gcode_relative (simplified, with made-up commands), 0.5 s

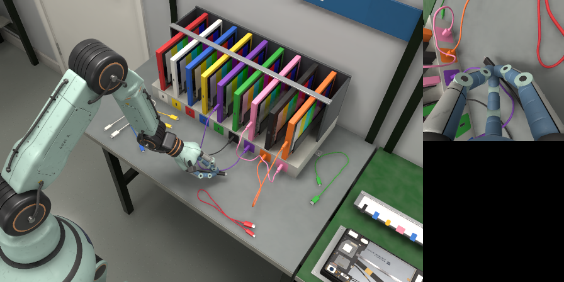R 480 -199 48, 39 -63 -67, -35 58 -74, 0, tips 0 -6 148, 6 4 148, -6 4 149. Base. Camera -137 -678 1205, 48 38 -79, 61 -79 -1

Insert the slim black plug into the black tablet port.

G91 G1 X1.0 Y-6.9 Z14.1 A-4.5 B3.9 C4.5 S3.7
